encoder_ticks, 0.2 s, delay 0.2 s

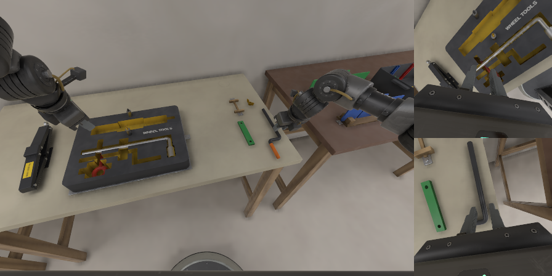R joints 75 41 -80 85 -69 -21 -64, 641 -309 42, 36 7 -93, 20 -98 0, 28. L joints 126 52 -119 127 -75 -5 -60, 499 361 218, 37 8 -93, -61 -73 -31, 30. Torso joints 765. Base. Head 0 50. Camera 127 0 596, 64 0 -77, 0 -100 0
2905,2518,1133,3016,1261,1804,1315,28,3477,2637,692,3495,1196,1988,1369,30,765,0,0,2048,2049,2622

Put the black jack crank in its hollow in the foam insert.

2881,2501,1125,2967,1304,1806,1273,28,3477,2637,692,3496,1195,1988,1370,30,765,0,0,2048,2049,2622
